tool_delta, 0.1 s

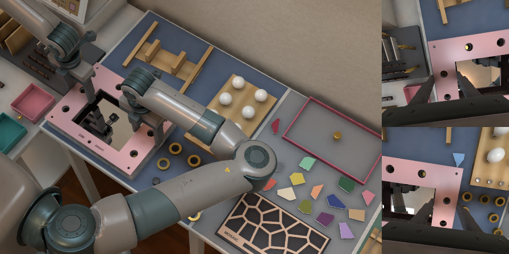R -145 1388 716, 0 100 -1, 82 0 -58, 70. L -349 1389 861, 0 100 1, 82 1 -57, 70. Base. Camera 2226, -1 88 47, 100 2 0

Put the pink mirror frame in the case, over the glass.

R501500504500501500490 L500501504499499500491 B500500500
